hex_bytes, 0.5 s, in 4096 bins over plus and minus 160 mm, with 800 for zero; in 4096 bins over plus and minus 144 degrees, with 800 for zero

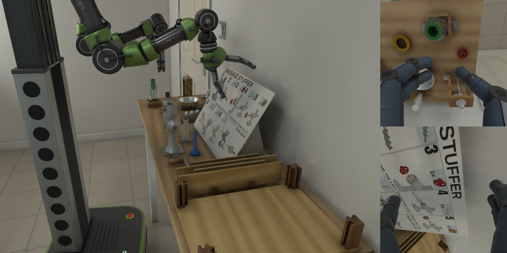R 165 280 1070, 72 69 6, 69 -72 6, 126, tips 0 -75 146, 12 74 147, -12 74 147. L -154 348 1590, 2 100 -5, -8 5 100, 33, tips 0 26 145, 12 -24 146, -12 -24 146. Base. Camera 545, 0 40 92, 100 1 0

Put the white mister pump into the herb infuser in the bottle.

80280380A8008008000008008008008008008008008008002ADA717E97E080A802BCB800800800800800800800800800800800800
